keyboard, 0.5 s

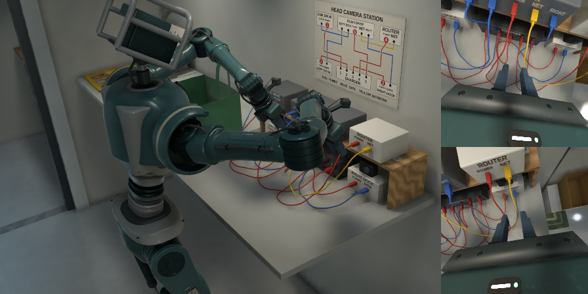R 290 706 1271, 44 86 26, 51 0 -86, 26. L 143 712 1468, 45 85 26, 50 0 -87, 26. Base. Camera 933, -4 46 88, 100 9 0

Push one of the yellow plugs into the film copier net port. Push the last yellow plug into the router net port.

R> a71 f33 s27 k3 j4 z44 L> a89 f29 w69 k2 j4 z44
